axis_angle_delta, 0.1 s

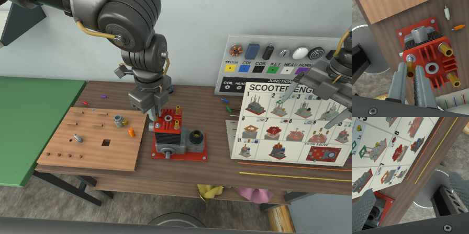R 428 -342 266, 0 0 -100, -76 -65 0, 110. L 429 80 220, 0 1 -100, 81 -58 0, 12. Base. Camera 124 2 606, 61 3 -79, 5 -100 0

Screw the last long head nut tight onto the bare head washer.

right position: 0.1 0.1 0.0; rotation: -0.28 -0.96 0.02 0.1
left position: 0.0 -0.3 -0.5; rotation: -0.03 0.00 1.00 16.2; gripper: 0.0
